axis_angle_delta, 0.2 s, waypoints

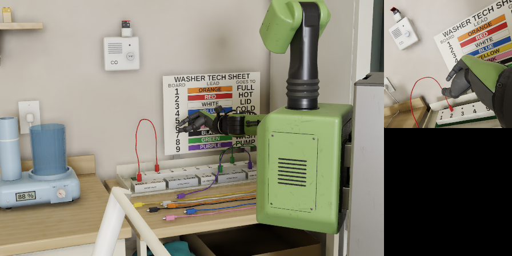R 598 -557 208, 88 28 -38, 41 -85 33, 12, tips 15 28 124, 15 66 126, 7 43 74, -10 40 66. Base. Camera -189 1037 542, 42 -89 -19, -91 -42 -1

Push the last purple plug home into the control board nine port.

position: 0.0 0.0 -2.2; rotation: 0.83 -0.04 -0.56 0.1; gripper: 1.2; thumb: 0.0 0.0 0.0; index: 0.0 0.0 0.0; middle: 0.0 0.0 0.0; ring: 0.0 0.0 0.0
base: 0.0 0.0 0.0
